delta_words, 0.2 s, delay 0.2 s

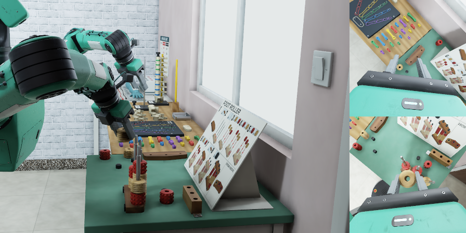R -139 312 1232, 31 83 47, 83 0 -55, 41. L -132 229 1682, 38 82 43, 75 0 -66, 51. Camera 523, 1 20 98, 100 -3 0

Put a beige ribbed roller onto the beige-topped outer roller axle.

R right 29 up 23 near 41 ccw 1 close 10 L near 1
